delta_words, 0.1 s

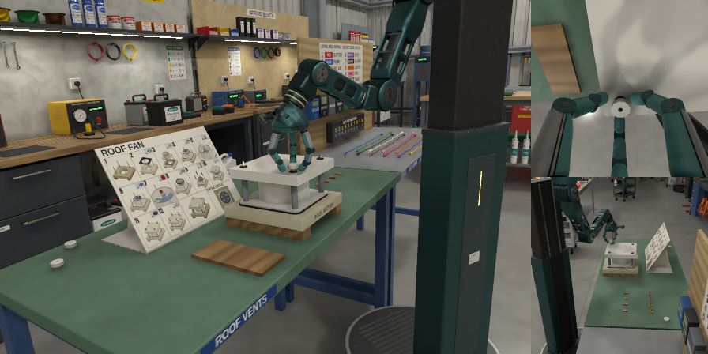R 57 241 1015, 0 100 0, 92 0 38, 38, tips 0 -28 152, 24 14 152, -24 14 152. Base. Camera 1233, -2 26 97, 100 6 0

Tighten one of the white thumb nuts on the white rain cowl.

R right 1 tipaway 0 close 8t500507500i495497500m505497500 B500500500
